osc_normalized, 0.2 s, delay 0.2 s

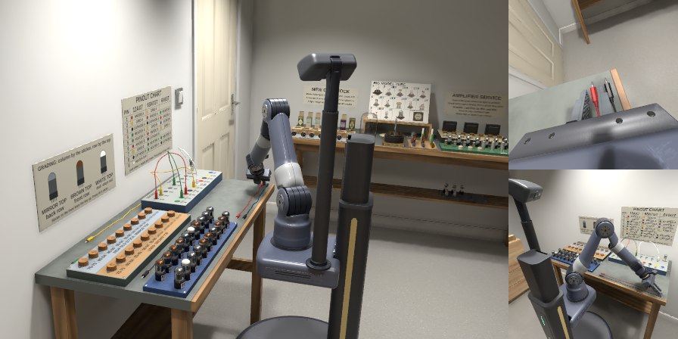R 294 -499 19, -1 -74 -68, -100 1 0, 18. Base. Camera -168 1675 767, 21 -93 -29, -97 -23 3

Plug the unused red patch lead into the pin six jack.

[0.000, 0.000, 0.000, 0.000, 0.000, 0.000, 0.67, 0.000, 0.000, 0.000]
